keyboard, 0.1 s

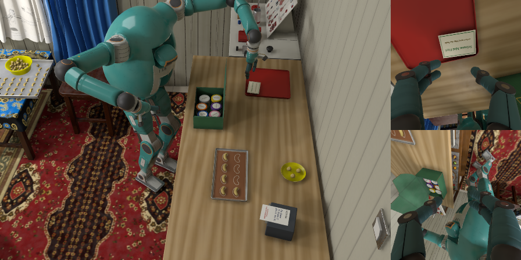R -204 1321 1394, 31 79 52, -93 35 3, 52, tips 0 -35 146, 12 34 147, -12 34 147. L 294 1463 1871, -1 100 1, -40 0 -92, 57, tips 0 38 145, 12 -36 146, -12 -37 147. Base. Camera 1573, 0 71 70, 100 0 0

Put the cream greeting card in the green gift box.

L> d8 f8 s5 q3
